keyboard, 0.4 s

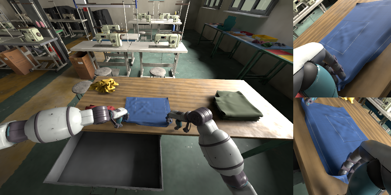R 190 646 366, 0 100 -1, -59 0 81, 43, tips 21 26 153, 30 89 154, 6 89 154. L -174 648 392, 0 100 1, -43 0 -90, 43, tips 22 -26 153, 30 -90 155, 6 -90 155. Base. Head 0 45. Camera 1470, 0 71 71, 100 0 0

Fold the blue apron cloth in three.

R> d9 s10 x1 L> a5 s8 x1
